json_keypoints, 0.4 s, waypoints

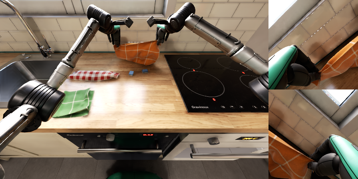R 727 -132 311, 35 4 -94, 93 10 35, 0, tips 13 40 125, 20 48 125, 3 47 125, -13 47 121, -28 49 109. L 728 92 302, 31 -3 -95, -95 10 -31, 0, tips 14 -38 126, 18 -51 126, 3 -48 126, -13 -47 122, -28 -49 110. Base. Head 0 39. Camera 141 0 537, 69 0 -72, 0 -100 0
{"right": {"points": [685.4, -137.0, 423.9, 717.6, -133.3, 307.9, 736.2, -131.3, 314.9], "thumb": [13.2, 39.9, 124.9], "index": [20.0, 48.4, 124.8], "middle": [3.4, 46.9, 125.1], "ring": [-12.5, 47.2, 121.4], "little": [-28.1, 49.2, 109.4]}, "left": {"points": [691.2, 95.0, 416.2, 718.7, 92.8, 299.0, 737.6, 90.8, 305.2], "thumb": [13.8, -38.1, 125.6], "index": [18.4, -51.0, 125.6], "middle": [3.1, -48.0, 126.1], "ring": [-12.7, -47.4, 121.8], "little": [-27.9, -49.2, 109.6]}, "base": [0.0, 0.0, 0.000], "head": [0.001, 0.680]}

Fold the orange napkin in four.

{"right": {"points": [683.6, -136.7, 471.2, 716.4, -133.3, 355.4, 735.4, -131.4, 362.6], "thumb": [18.1, 65.7, 113.7], "index": [19.8, 35.7, 119.1], "middle": [4.5, 40.6, 121.8], "ring": [-12.5, 47.1, 121.4], "little": [-27.9, 49.9, 109.4]}, "left": {"points": [689.1, 95.1, 462.4, 716.7, 93.0, 345.2, 735.6, 91.0, 351.3], "thumb": [17.8, -66.1, 113.9], "index": [19.3, -37.1, 119.8], "middle": [4.5, -40.2, 122.1], "ring": [-12.7, -47.9, 121.8], "little": [-27.7, -50.0, 109.6]}, "base": [-0.1, -0.1, 0.000], "head": [0.003, 0.681]}
